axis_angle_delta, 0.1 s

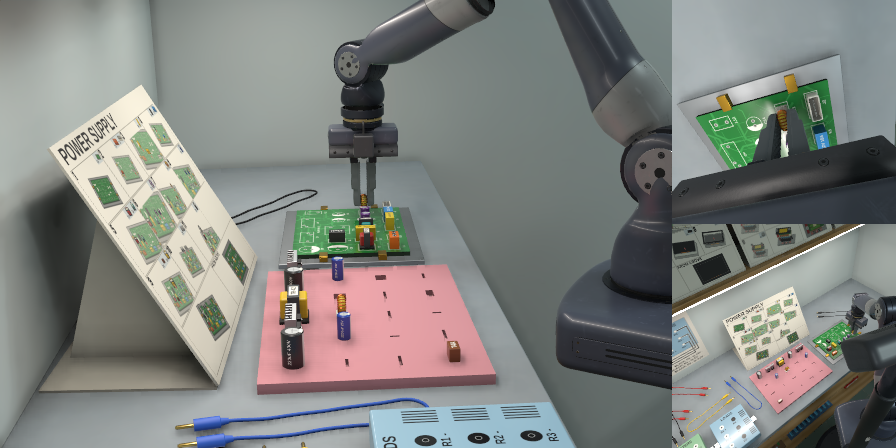R 551 -16 42, 0 0 -100, -85 -53 -1, 11. Camera -205 1293 453, 50 -81 -29, -85 -52 -3

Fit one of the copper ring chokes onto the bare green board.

position: 0.0 0.0 -0.4; gripper: 0.0
